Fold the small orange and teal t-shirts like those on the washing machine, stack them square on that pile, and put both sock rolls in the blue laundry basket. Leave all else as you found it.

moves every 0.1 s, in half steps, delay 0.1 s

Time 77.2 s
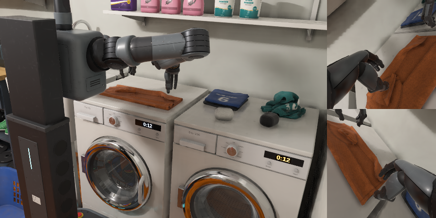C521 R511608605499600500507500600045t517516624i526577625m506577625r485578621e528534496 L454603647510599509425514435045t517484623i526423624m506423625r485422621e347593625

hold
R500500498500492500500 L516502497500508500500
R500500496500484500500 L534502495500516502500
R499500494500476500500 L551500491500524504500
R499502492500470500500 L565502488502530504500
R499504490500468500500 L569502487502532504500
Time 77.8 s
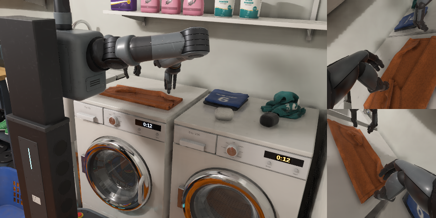C521 R511608604500600500493500600045t517516624i526577625m506577625r485578621e528533495 L463603645509599508417512446045t517484623i526423624m506423625r485422621e352592627

R497504492500468500500 L567502488502532504500
R497502494500468500500 L569504485502534504500
R495502494500468500500 L569506485502534504500
R497504494498468500500 L567506486502532504500
R497506494498468500500 L569506485502532504500
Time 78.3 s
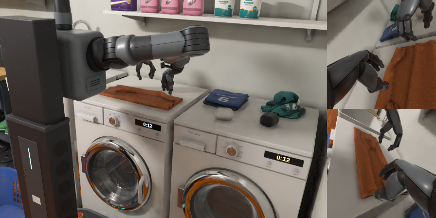C521 R510609602500600500464500593045t517516624i526577625m506577625r485578621e528532495 L481604641507599508404509475045t517484623i526423624m506423625r485422621e367587631

R497506494500468500500 L569508483502532504500
R497506494500468500500 L567508484502534502500
R497506494500468500500 L567510484502532502500
R498506496500468500500 L571512481502532504500
R498512498502470502500 L574520479501530506500
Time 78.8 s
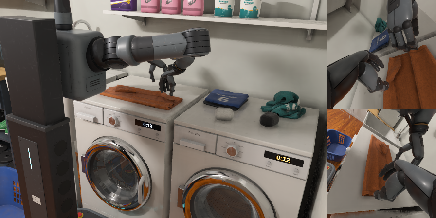C521 R510611601500600500435500576045t517516624i526577625m506577625r485578621e529534500 L502607636505600508400504509045t517484623i526423624m506423625r485422621e388579631

R498518498502472502500 L580526476501530506500
R496522498502472502500 L580534476501530506500
R496526498502472502500 L576538477501530506500
R498526498500474502500e507516528 L557540483501528506500
R498528498500476502500e504512526 L537538488500524504500
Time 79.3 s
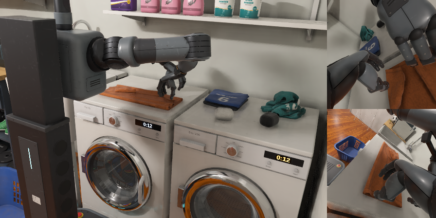C521 R509616600498600502419497559045t517516624i526577625m506577625r485578621e531538504 L520616631501600507406498534045t517484623i526423624m506423625r485422621e408571623

R498528500500484502500e504516520 L519536492500516502500e541478466
R498530500500492500500 L508534495500508500500e522484482
R498532500 L504530498500504500500e517486484
R500532500500498500500 L502532498498502500500e517490484
R500528498500496500500 L502526500498502500500e516492482
